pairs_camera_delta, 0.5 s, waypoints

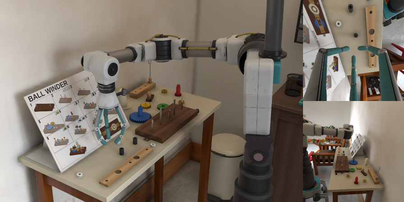R -156 145 1533, 1 90 43, 28 41 -87, 33, tips 0 -23 200, 20 12 199, -19 12 200. Base. Camera 869, 1 -90 -43

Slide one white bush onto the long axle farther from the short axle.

position x=-92 y=+83 z=-77 rotation rx=-0.1 ry=-4.3 rz=-1.4 grip=-1 thumb thumb_x=+0 thumb_y=+0 thumb_z=+0 index index_x=+0 index_y=+0 index_z=+0 middle middle_x=+0 middle_y=+0 middle_z=+0 | base forward=+0 left=+0 turn_left=+0.0
